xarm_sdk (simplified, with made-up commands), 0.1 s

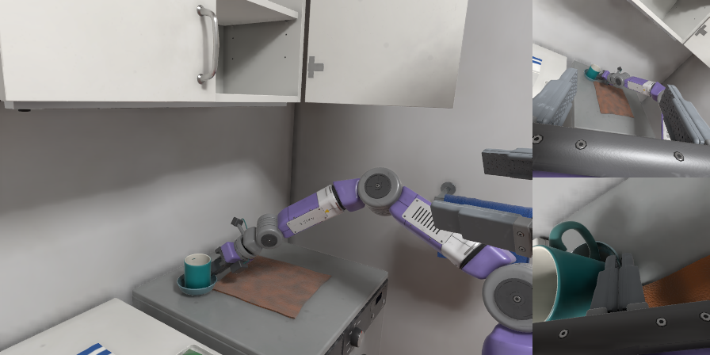R 647 -528 36, 72 -24 -66, -58 -73 -37, 5. L 292 77 444, 59 -81 -7, -71 -56 42, 94. Camera 501 447 529, 0 -98 -22, -100 -1 3
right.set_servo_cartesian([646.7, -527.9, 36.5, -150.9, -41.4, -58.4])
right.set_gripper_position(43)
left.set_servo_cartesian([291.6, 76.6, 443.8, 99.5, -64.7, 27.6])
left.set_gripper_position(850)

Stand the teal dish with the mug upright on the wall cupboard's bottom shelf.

right.set_servo_cartesian([647.5, -527.8, 51.4, -149.8, -41.5, -59.0])
right.set_gripper_position(0)
left.set_servo_cartesian([290.8, 77.0, 443.9, 99.4, -64.7, 27.6])
